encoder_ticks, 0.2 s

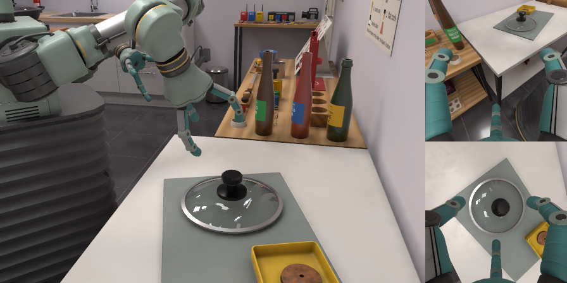R joints 110 -3 81 135 41 130 93, 333 -442 191, 47 4 -88, -1 -100 -5, 109, tips 0 -63 147, 54 31 147, -54 32 147. L joints 37 46 -24 128 -106 74 -104, 427 87 163, 20 -89 -40, -83 -37 42, 142, tips 0 82 147, 71 -41 147, -71 -41 147. Torso joints 292. Camera -29 -1051 476, 47 78 -41, 85 -52 -1
3297,2016,2972,3581,2518,3531,3104,109,0,-63,147,54,31,147,-54,32,147,2471,2570,1772,3500,842,2895,867,142,0,82,147,71,-41,147,-71,-41,147,292

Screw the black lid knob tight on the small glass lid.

3409,2054,2992,3664,2506,3501,2999,109,0,-63,147,54,31,146,-54,31,147,2472,2570,1772,3499,841,2896,867,142,0,82,147,71,-41,147,-71,-41,147,291
